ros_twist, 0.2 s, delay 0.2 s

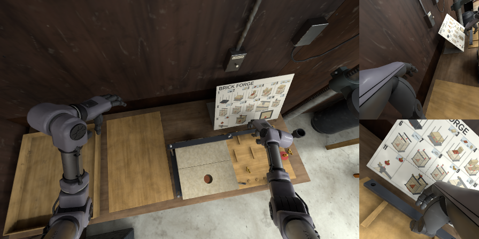R 496 -429 44, 0 0 -100, 99 17 0, 36, tips 15 21 124, 23 72 125, 5 72 125, -11 40 66, -27 37 59. L 451 271 361, 0 0 -100, -86 50 0, 96, tips 15 25 117, 27 -118 116, 5 -119 117, -17 -119 114, -42 -113 95. Base. Head 0 68. Camera 216 0 934, 37 0 -93, 0 -100 0

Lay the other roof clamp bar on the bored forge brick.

right_twist: {linear: {x: 0.000, y: 0.000, z: 0.000}, angular: {x: 0.00, y: 0.00, z: 0.00}}
right_gripper: {position: 0.035}
right_thumb: {thumb_x: 0.000, thumb_y: 0.005, thumb_z: 0.001}
right_index: {index_x: 0.000, index_y: 0.000, index_z: 0.000}
right_middle: {middle_x: 0.000, middle_y: -0.005, middle_z: 0.000}
right_ring: {ring_x: 0.000, ring_y: 0.000, ring_z: 0.000}
right_little: {little_x: 0.000, little_y: 0.000, little_z: 0.000}
left_twist: {linear: {x: 0.000, y: 0.000, z: 0.000}, angular: {x: 0.00, y: 0.00, z: 0.00}}
left_gripper: {position: 0.096}
left_thumb: {thumb_x: 0.000, thumb_y: 0.000, thumb_z: 0.000}
left_index: {index_x: 0.000, index_y: 0.000, index_z: 0.000}
left_middle: {middle_x: 0.000, middle_y: 0.000, middle_z: 0.000}
left_ring: {ring_x: 0.000, ring_y: 0.000, ring_z: 0.000}
left_little: {little_x: 0.000, little_y: 0.000, little_z: 0.000}
cmd_vel: {linear: {x: 0.000, y: 0.000}, angular: {z: 0.00}}
head: {pan: 0.00, tilt: 0.00}
